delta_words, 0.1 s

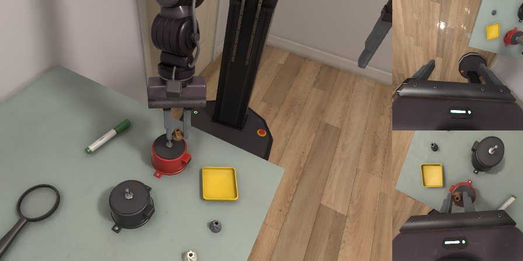R -17 465 381, 3 96 -28, -100 0 -9, 25. L 318 236 325, 0 100 0, -93 0 36, 110. Camera 1384, 4 77 64, 100 -5 0

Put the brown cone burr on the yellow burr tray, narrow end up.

R right 37 down 7 near 20 tipaway 0 close 8 L right 1 down 1 near 1
